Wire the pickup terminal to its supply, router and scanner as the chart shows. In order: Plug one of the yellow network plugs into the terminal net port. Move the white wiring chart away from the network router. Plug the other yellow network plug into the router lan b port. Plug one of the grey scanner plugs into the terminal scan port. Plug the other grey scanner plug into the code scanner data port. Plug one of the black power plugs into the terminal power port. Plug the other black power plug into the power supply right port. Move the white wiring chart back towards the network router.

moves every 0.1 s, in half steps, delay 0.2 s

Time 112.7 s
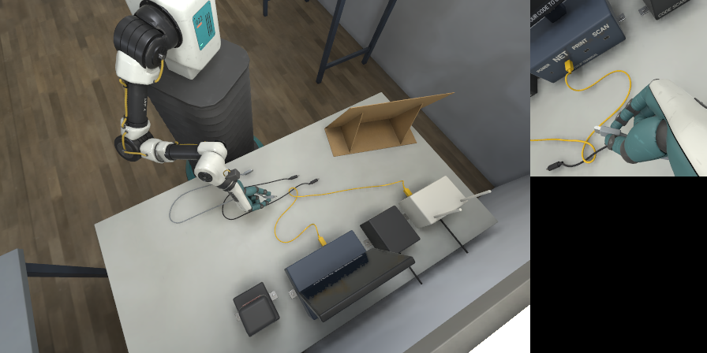C568 R505699316584548527501548412000t516536625i516556625m507545563r490543556l478542551e393684359

R518500460532524492500
R517502458532524492500
R516504460532526492500t502508497i501492497l500500501
R514504461531526490500
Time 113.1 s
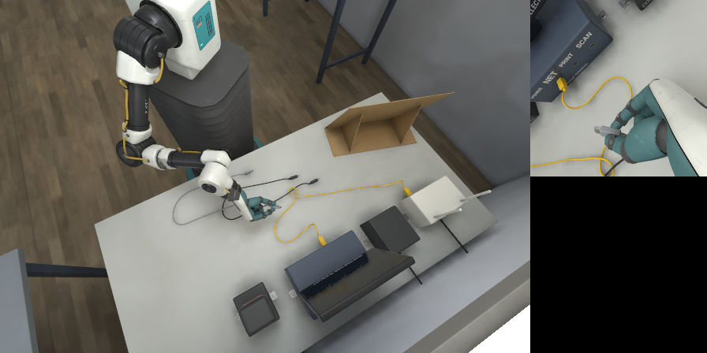C568 R508699308590537522491566425000t516536625i516556625m507545563r490543556l478542551e397683354

R514504461532526489500
R513506463532524489500
R511508461534524490500
R511512461532524492500
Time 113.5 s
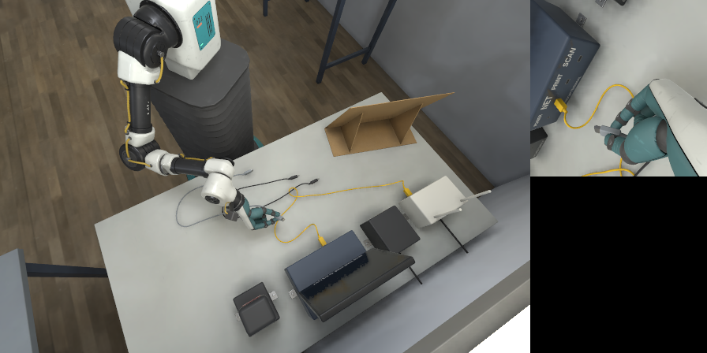C568 R511700300595527513485581443000t517536624i516556625m507545563r489543556l478542552e400682350

R511516461532524492500
R511518464531524490500
R509522467532524489500
R507522469532526489500
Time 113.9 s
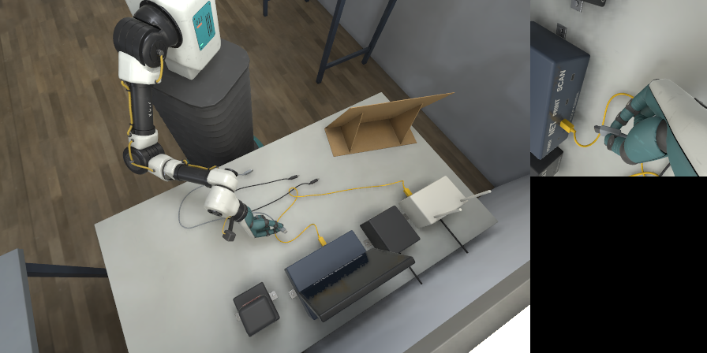C568 R513703292598520503483592464000t517536624i516556625m507545563r489543556l478542552e405681347

R505524472529524492500
R505520477525518493500
R504516484518512495500
R502512489513510495500
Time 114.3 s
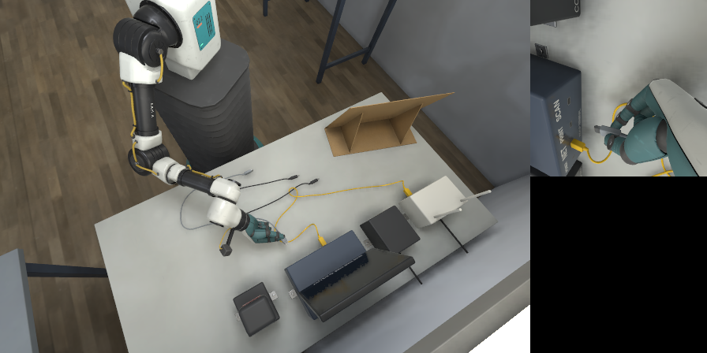C568 R514708286599514491485598485000t517536624i516556625m507545563r489543556l478542552e409681346

R500508494507508498500
R500502500504504498500
Rt498508498
hold
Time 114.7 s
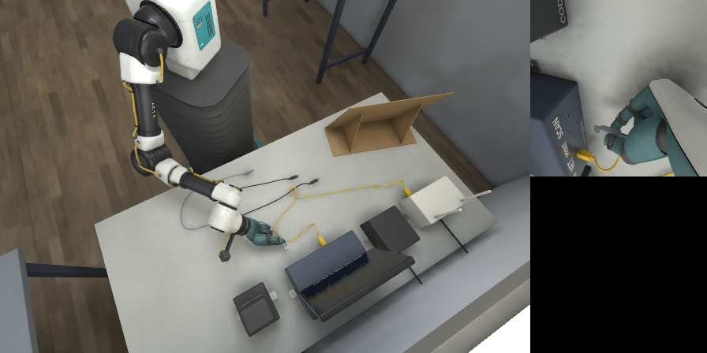C568 R515710284598513487486599493000t517536624i516556625m507545563r489543556l478542552e410681346

hold
hold
hold
R497494503
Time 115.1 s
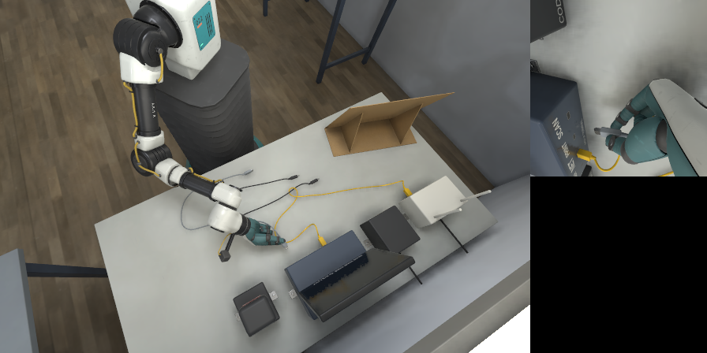C568 R515710284598513487486599493000t515536625i516556625m507545563r489543556l478542552e410681346

hold
hold
hold
R503500500506500497500
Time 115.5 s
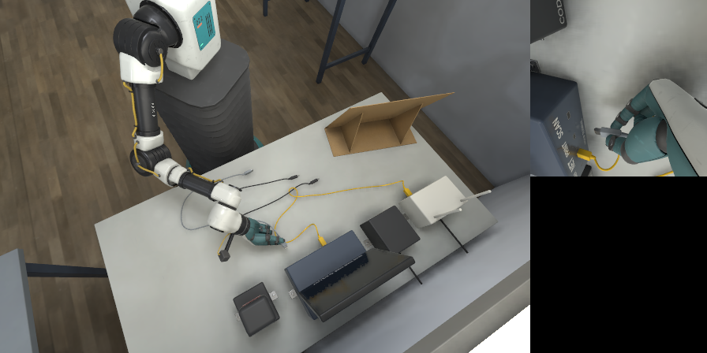C568 R514710284598513487486599493000t515536625i516556625m507545563r489543556l478542552e409681346

R505502494511502494500
R510504490519504491500
R511506488525504488500
R511508488525504488500
R509506487522504488500
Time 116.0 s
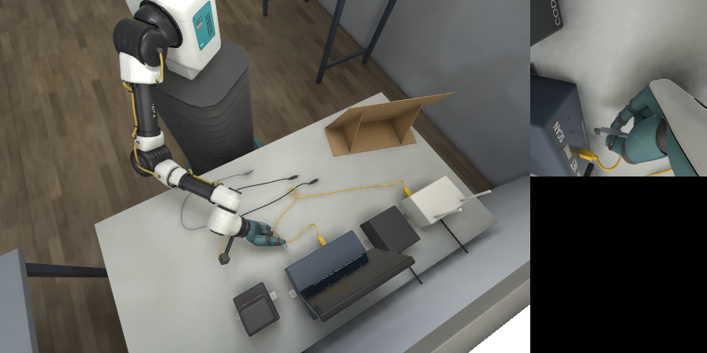C568 R516711282599510487491600502000t515536625i516556625m507545563r489543556l478542552e411680344

R512502484515502492500
R512500481510502495500
R512498481506500497500
R511498485
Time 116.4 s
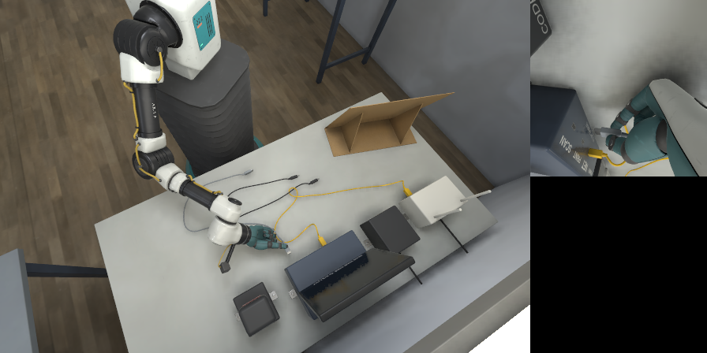C568 R518712279599505486498599515000t515536625i516556625m507545563r489543556l478542552e415678341

hold
hold
R499496501
hold
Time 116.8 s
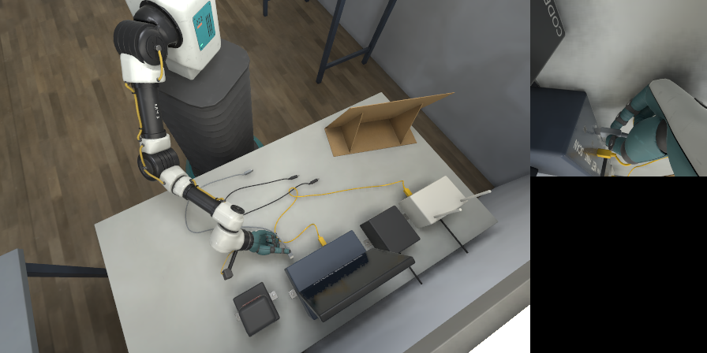C568 R520713276599504486499599517000t515536625i516556625m507545563r489543556l478542552e418678340

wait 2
R504496496500502500500
R507496490
R508496488
R507496490
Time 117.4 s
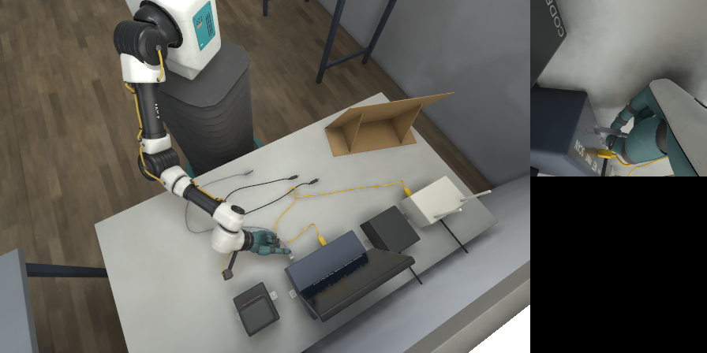C568 R520713276599504485498599517000t515536625i516556625m507545563r489543556l478542552e418678340

R505498491
R504496493
R503496497
R503494497t502509497i502491497l501500500
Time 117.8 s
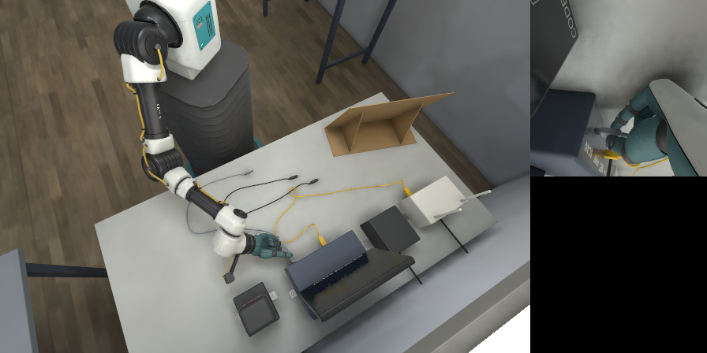C568 R521713273599504485499599517000t514536624i516556625m507545563r489543556l478542552e422677339

R503496497499502501500t502511497i502489497
R501496499t502512496i502488496
Rt503514495i502486494l500500499
R501494501500500500500t503516494i503483493
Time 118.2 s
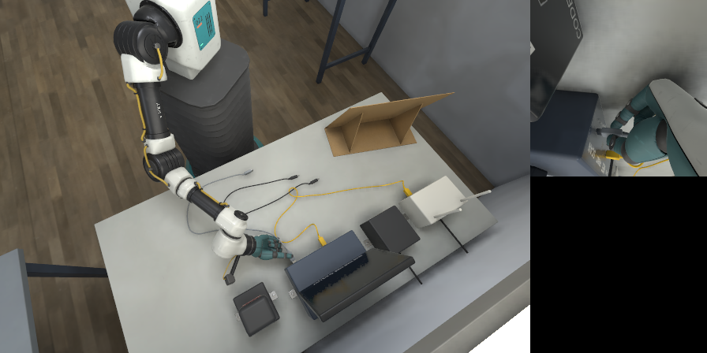C568 R521713272599504485498599517000t513538624i516556626m507545563r489543556l478542552e423677339

Rt503517494i503482493
hold
hold
hold
